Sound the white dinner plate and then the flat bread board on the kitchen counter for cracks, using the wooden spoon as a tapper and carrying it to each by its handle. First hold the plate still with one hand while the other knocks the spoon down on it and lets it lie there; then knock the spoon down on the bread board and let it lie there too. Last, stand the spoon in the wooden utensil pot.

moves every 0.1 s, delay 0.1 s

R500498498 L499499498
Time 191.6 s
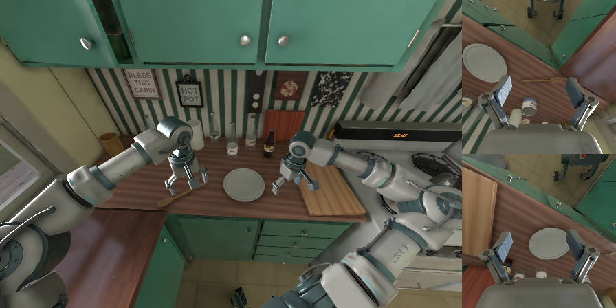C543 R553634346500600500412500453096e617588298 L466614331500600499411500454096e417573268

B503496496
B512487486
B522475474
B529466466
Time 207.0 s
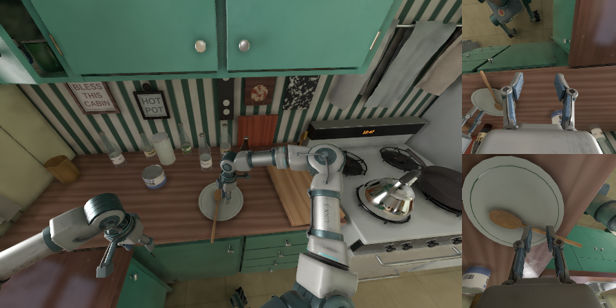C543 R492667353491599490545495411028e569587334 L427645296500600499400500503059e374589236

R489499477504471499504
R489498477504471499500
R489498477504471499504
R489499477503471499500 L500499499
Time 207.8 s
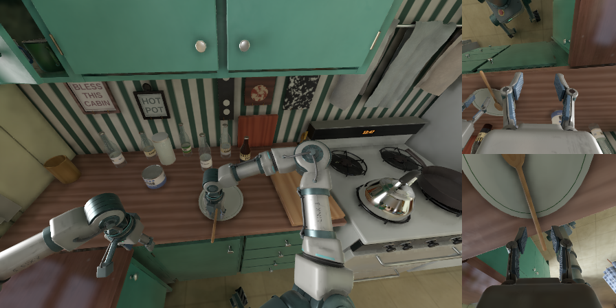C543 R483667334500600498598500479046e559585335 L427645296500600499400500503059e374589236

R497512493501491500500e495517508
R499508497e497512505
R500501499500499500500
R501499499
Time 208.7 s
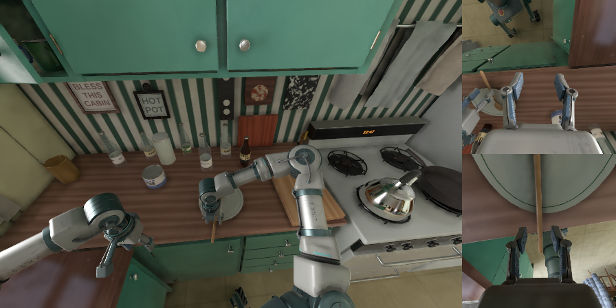C543 R482672330500600500600500497046e557591338 L427645296500600499400500503059e375589236

hold
hold
R501506499500500500496
R502514498500500501491
R502517498
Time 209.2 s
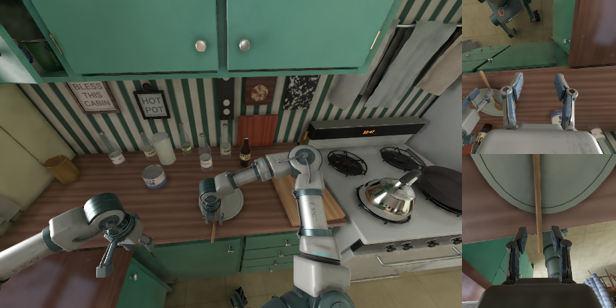C543 R482673331501600500600499497045e557592338 L427645296500600499400500503059e374589236

R502515498500500500491
R502510498
R501503498
hold
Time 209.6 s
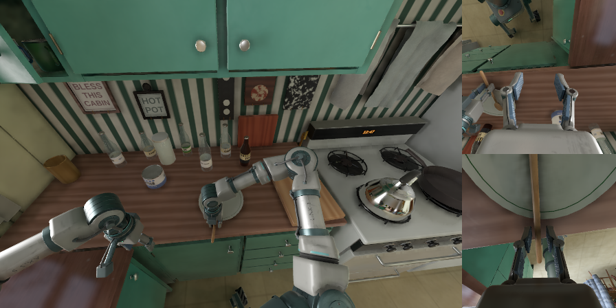C543 R482680330500600500600500497027e556594339 L427645296500600499400500503059e374589236

R500499499
R500499500500500500473
hold
R501498499
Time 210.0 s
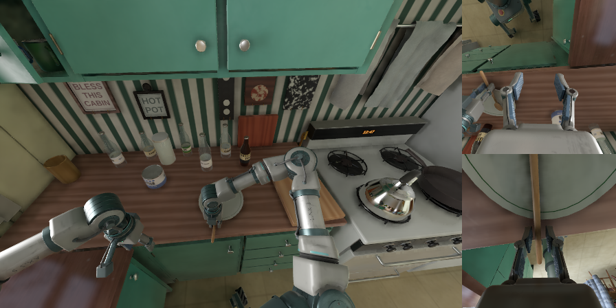C543 R482680330500600500600500497019e556595339 L427645296500600499400500503059e374589236

hold
R501497499
R501492499
R500483499
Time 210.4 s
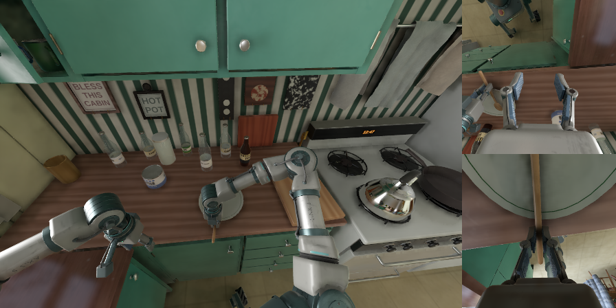C543 R482680330500600500600500497010e556594339 L427645296500600499400500503059e374589236

R500471499e505490496
R501463499e508489495
R501468499
R501479499
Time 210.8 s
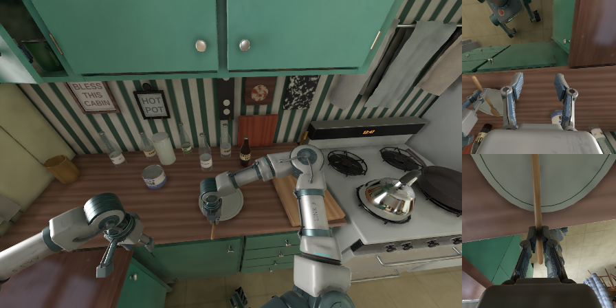C543 R482669330500600500600500497010e559590337 L427645296500600499400500503059e375589236

R500489499500500500500
hold
hold
hold
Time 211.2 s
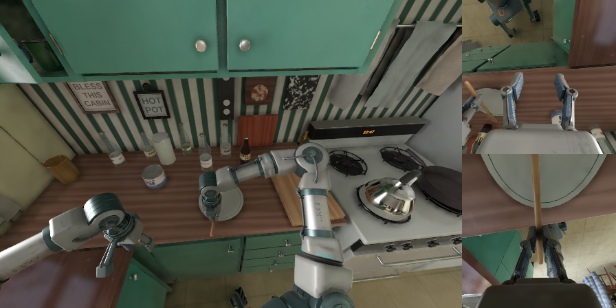C543 R482664330500600500600500497010e560588336 L427645296500600499400500503059e375589236

R506498503500505500500
R514497508501510499500
R525496516501516498500
R534496522501523497500
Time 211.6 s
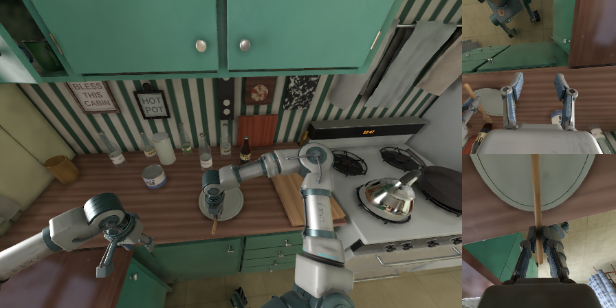C543 R486663333501600500599499487010e562587336 L427645296500600499400500503059e375589236

R540496526501527497500
R542495527501529497500e531504493
R543495527501529496500e529506493
R543495527502529496500e526505492
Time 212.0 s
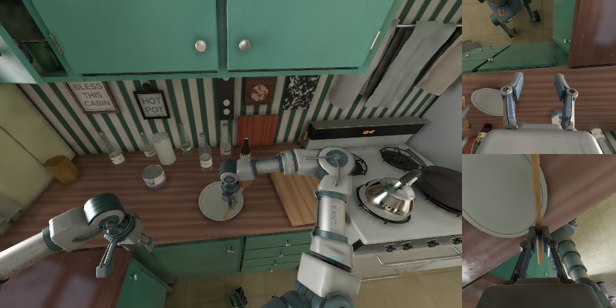C543 R503662345505600500585496448010e576588333 L427645296500600499400500503059e374589236

R542495527502529496500e523505492
R542495527501530496500e520506493
R542496527501530495500e518506493
R541497527502529495500
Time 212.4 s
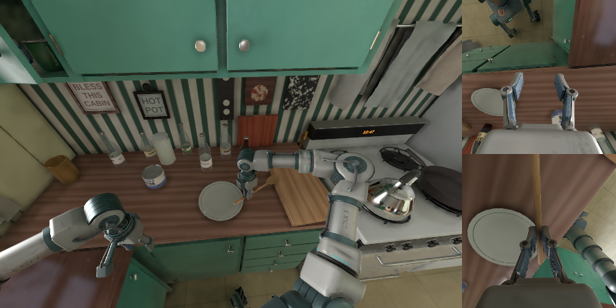C543 R520661357509600498554493416010e588591329 L427645296500600499400500503059e374589236

R541497527502529496500
R541496526502529496500
R542496526501529496500
R541497526501529496500
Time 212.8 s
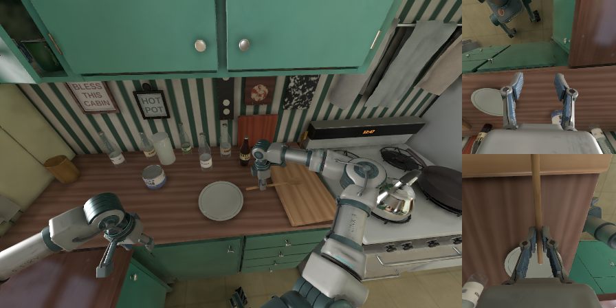C543 R538660369513599495513493401010e595593325 L427645296500600499400500503059e374589236

R541498527502529495500
R541498527502529495500
R541498526502530495500
R541498526502530496500e496507506
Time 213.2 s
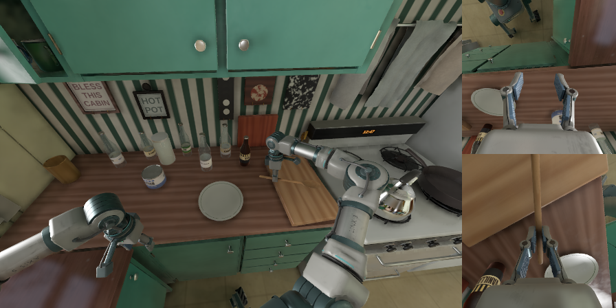C543 R556660382514598490469495405010e597595324 L427645296500600499400500503059e374589236

R541498526502529496500
R540500525502528496500
R534511521505524499500
R525524516508518503500
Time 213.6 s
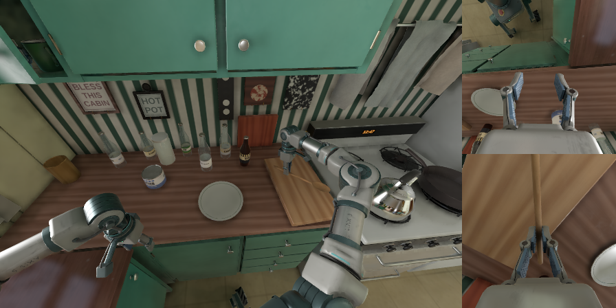C543 R573661394513598486432498427010e595598326 L427645296500600499400500503059e374589235

R515537508512510507500
R505542501514503510500
R500526498509500507500
R498507498503500503528
